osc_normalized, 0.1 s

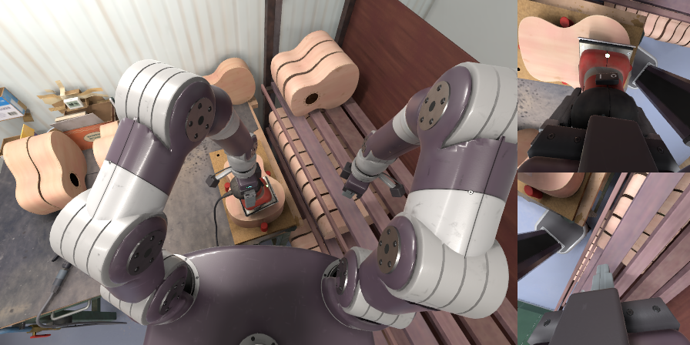R 332 -256 1019, 1 0 -100, 86 -50 1, 0. L 342 48 999, -3 -1 -100, -94 -34 3, 80. Base. Camera 11 1 1660, 52 1 -86, 2 -100 0

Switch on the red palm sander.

[0.000, 0.000, 0.000, 0.000, 0.000, 0.000, 0.99, -0.010, -0.018, -0.037, 0.000, 0.000, 0.000, -0.48, 0.000, 0.000, 0.000]
